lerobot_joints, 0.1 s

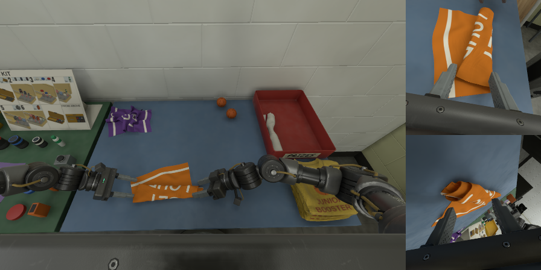R joints 37 33 -81 111 -32 -14 -108, 332 17 854, -2 81 -58, -86 28 43, 60. L joints 49 69 -100 104 -18 26 -148, 338 282 849, 2 -83 -56, -100 -6 5, 54. Torso joints 824. Base. Head 0 54. Camera 123 0 1510, 58 0 -81, 0 -100 0
{"right_j1.pos": 37.1, "right_j2.pos": 32.9, "right_j3.pos": -80.8, "right_j4.pos": 110.9, "right_j5.pos": -31.8, "right_j6.pos": -14.2, "right_j7.pos": -107.9, "right_grip.pos": 55, "left_j1.pos": 48.6, "left_j2.pos": 68.8, "left_j3.pos": -100.4, "left_j4.pos": 103.8, "left_j5.pos": -18.0, "left_j6.pos": 26.2, "left_j7.pos": -148.2, "left_grip.pos": 49, "t1.pos": 824.4, "forward.pos": 0.0, "left.pos": 0.0, "turn_left.pos": 0.0, "pan.pos": -0.1, "tilt.pos": 54.4}

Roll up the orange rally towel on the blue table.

{"right_j1.pos": 38.7, "right_j2.pos": 31.9, "right_j3.pos": -84.2, "right_j4.pos": 109.6, "right_j5.pos": -28.4, "right_j6.pos": -12.9, "right_j7.pos": -135.6, "right_grip.pos": 58, "left_j1.pos": 48.6, "left_j2.pos": 68.5, "left_j3.pos": -100.6, "left_j4.pos": 104.0, "left_j5.pos": -17.8, "left_j6.pos": 25.6, "left_j7.pos": -151.3, "left_grip.pos": 49, "t1.pos": 824.2, "forward.pos": -0.1, "left.pos": 0.0, "turn_left.pos": 0.0, "pan.pos": -0.1, "tilt.pos": 54.4}
